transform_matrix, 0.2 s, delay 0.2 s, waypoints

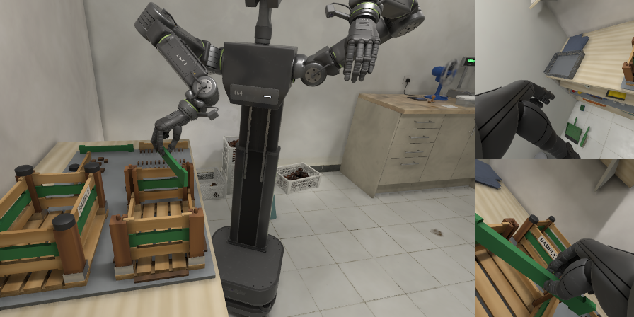R 565 -145 257, 14 -13 -98, 72 -67 20, 4, tips 12 30 104, 20 47 106, 5 47 105, -8 35 48, -18 35 44. L 491 289 499, 0 0 -100, -100 0 0, 81, tips 13 10 103, 18 -89 104, 3 -90 105, -11 -90 102, -24 -88 86. Base. Camera 1182 215 570, -88 -22 -42, -27 96 7
right matrix: 0.684 0.715 0.144 0.565 0.730 -0.671 -0.132 -0.145 0.003 0.195 -0.981 0.257; gripper: 0.004; thumb: 0.012 0.030 0.104; index: 0.020 0.047 0.106; middle: 0.005 0.047 0.105; ring: -0.008 0.035 0.048; little: -0.018 0.035 0.044
left matrix: 0.001 -1.000 -0.002 0.491 -1.000 -0.001 0.000 0.289 0.000 0.002 -1.000 0.499; gripper: 0.081; thumb: 0.013 0.010 0.103; index: 0.018 -0.089 0.104; middle: 0.003 -0.090 0.105; ring: -0.011 -0.090 0.102; little: -0.024 -0.088 0.086
base: 0.000 0.000 0.000

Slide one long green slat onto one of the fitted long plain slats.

right matrix: 0.868 0.491 0.079 0.557 0.497 -0.858 -0.129 -0.079 0.004 0.151 -0.988 0.237; gripper: 0.000; thumb: 0.014 0.046 0.099; index: 0.018 0.039 0.103; middle: 0.005 0.042 0.103
left matrix: 0.000 -1.000 -0.002 0.490 -1.000 0.000 0.000 0.289 0.000 0.002 -1.000 0.499
base: 0.000 0.000 0.001
